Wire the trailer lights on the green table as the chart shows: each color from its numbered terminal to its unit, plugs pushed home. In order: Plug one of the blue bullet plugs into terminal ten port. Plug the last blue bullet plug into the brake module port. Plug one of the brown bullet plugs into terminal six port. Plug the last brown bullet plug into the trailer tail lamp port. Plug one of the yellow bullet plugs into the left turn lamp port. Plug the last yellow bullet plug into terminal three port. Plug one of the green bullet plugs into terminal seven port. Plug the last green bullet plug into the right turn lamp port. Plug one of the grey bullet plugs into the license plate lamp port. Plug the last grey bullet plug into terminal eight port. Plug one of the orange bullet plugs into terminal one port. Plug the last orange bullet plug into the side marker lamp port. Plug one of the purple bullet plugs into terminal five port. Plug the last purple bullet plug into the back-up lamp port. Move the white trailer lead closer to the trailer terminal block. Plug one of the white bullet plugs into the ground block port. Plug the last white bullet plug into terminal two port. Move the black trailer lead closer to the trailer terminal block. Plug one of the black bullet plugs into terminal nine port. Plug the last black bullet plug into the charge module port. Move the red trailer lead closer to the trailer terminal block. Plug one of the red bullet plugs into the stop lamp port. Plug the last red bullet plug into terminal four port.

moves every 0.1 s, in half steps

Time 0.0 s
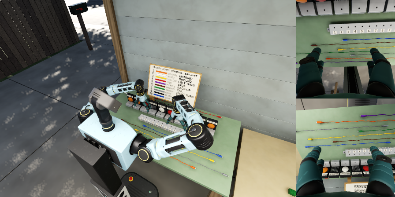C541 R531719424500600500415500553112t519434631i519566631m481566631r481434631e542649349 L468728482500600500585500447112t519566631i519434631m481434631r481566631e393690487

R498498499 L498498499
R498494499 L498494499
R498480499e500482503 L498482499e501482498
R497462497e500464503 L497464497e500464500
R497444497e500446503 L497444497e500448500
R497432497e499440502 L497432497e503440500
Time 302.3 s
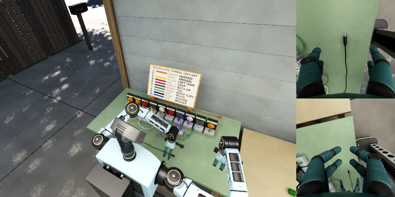C541 R585734359500600500436501423019t519482631i519518631m481518631r481483631e569703288 L518769406494600504448500414112t519566631i519433631m481433631r481566631e456687433

R497432500e502440504 L497432500e500440500
R497436500e502440501 L497438500e501442498
R496444499e500444500 L497444500e501446498
R496444499e502448501 L498446499e501448498
R496448499e500448500 L498448499e503450500
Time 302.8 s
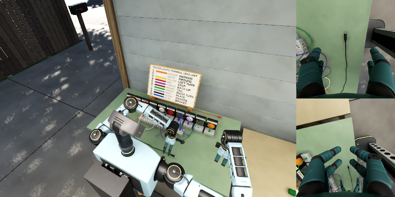C541 R585721359500600501436501423019t519482631i519518631m481518631r481483631e569691288 L518757406494600504448500414112t519566631i519433631m481433631r481566631e456675433

R497442500e502444501 L498442499e501446498
R498444499e502446501 L497446500e501448498
R498446499e502448501 L497448500e501450498
R496452499e500452500 L496452499e503454500
R496448499e500448500 L496448499e503450500
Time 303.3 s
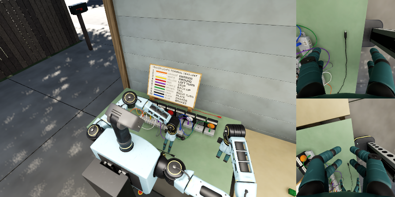C541 R585711359500600500436500423019t519482631i519518631m481518631r481483631e569681288 L518746406494600504448500414112t519566631i519433631m481433631r481566631e456665433

R496446499e500444500 L496446499e503446500
R497440500e500440500 L497440500e501442498
R497442500e502444501 L498444499e501446498
R497444500e502446501 L498446499e501448498
R497452497e498448499 L498452499e504452498
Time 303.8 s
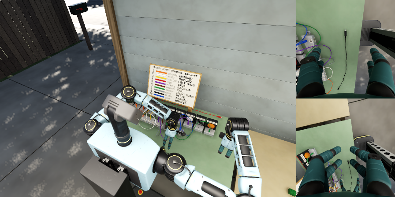C541 R585699359500600501436501423019t519482631i519518631m481518631r481483631e569669288 L518735406494600504448500414112t519566631i519433631m481433631r481566631e456653433

R497462497e498452496 L497462500e504458498
Re498468496
L496490499
hold
hold
R490502502498500496500 L493500505500490500500t500498500i500503500m500503500r500497500
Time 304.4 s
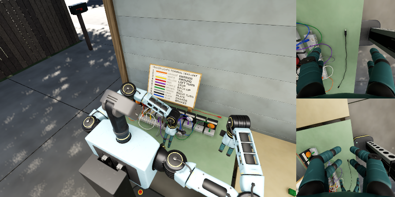C541 R585696359500600501436501423019t519482631i519518631m481518631r481483631e569663288 L518732406494600504448500414112t519566631i519433631m481433631r481566631e456648433

R481508505495500493500 L489504514501480498500t500488500i500513500m500512500r500488500
R472516509492498488500 L483510525500468497500i500512500m500512500
R466520511490498487500 L478514534500458497500t500490499i500511499m500511499r500489499
R461524513490498484500 L477516538500452497500t500490499i500510499m500510499r500490499
R459524513488498483500 L476516539501450498500t500489500i500511500m500511500r500489500
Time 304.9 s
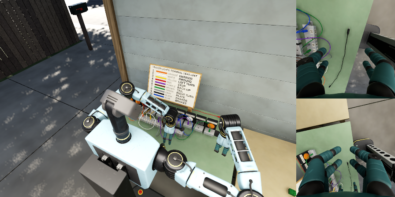C541 R580699361508600495436501423019t519482631i519518631m481518631r481483631e570663290 L515734411495600502468500405088t519552631i519448631m481448631r481552631e453648436

R460526511488498483500 L477516538501450498500t500488500i500512500m500512500r500488500
R461526513488498483500 L474516538501450498500t500488500i500512500m500512500r500487500
R461526513487498484500 L474516538500450497500t500488500i500511500m500512500r500488500
R460526514487498484500 L473516540501450496500t500488500i500512500m500512500r500488500
R459526513487498484500 L471516539501450496500t500488500i500512500m500512500r500488500
